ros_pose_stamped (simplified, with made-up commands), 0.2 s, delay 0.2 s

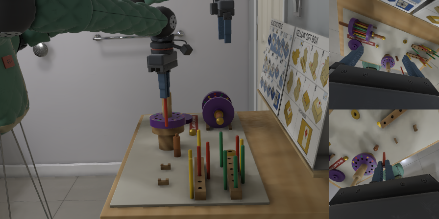R 682 -304 218, 0 0 -100, -43 -90 0, 8. L 895 -108 352, 0 0 -100, 0 -100 0, 110. Camera 646 -1591 509, 2 97 -26, 100 -4 -5
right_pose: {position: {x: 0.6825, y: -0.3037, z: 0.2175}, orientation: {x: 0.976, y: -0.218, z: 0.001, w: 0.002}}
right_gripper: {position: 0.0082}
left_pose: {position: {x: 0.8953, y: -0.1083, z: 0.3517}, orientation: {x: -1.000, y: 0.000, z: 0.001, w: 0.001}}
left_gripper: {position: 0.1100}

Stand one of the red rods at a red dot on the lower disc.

right_pose: {position: {x: 0.6536, y: -0.2092, z: 0.2414}, orientation: {x: 0.983, y: -0.183, z: 0.000, w: -0.001}}
right_gripper: {position: 0.0003}
left_pose: {position: {x: 0.8951, y: -0.1084, z: 0.3517}, orientation: {x: -1.000, y: 0.000, z: 0.001, w: 0.002}}
